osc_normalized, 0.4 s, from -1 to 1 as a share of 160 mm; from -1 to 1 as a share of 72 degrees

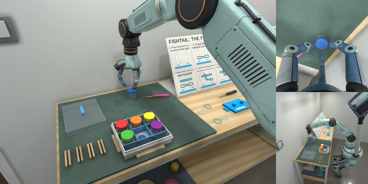R 597 87 82, 0 0 -100, 100 0 0, 47, tips 0 -31 146, 27 16 146, -27 16 146. Base. Camera -40 334 440, 79 -35 -51, -41 -91 0

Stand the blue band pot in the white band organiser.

[-0.010, 0.007, -0.105, 0.000, 0.000, 0.000, 0.28, 0.000, -0.023, 0.000, 0.012, 0.005, 0.000, -0.017, 0.005, 0.001, 0.000, 0.000, 0.000]
